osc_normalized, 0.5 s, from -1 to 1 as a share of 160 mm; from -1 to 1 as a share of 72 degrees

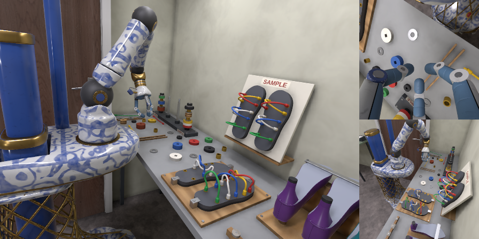R 323 171 155, 9 -46 -88, 1 89 -46, 21, tips 0 -18 147, 17 10 147, -16 9 146. Base. Camera -50 -770 451, 50 82 -29, 86 -50 9

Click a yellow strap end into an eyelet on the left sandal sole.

[-0.106, 0.668, -0.182, -0.166, 0.023, 0.078, 0.70, 0.000, 0.000, 0.000, 0.000, 0.000, 0.000, 0.000, 0.000, 0.000, 0.000, 0.000, 0.000]
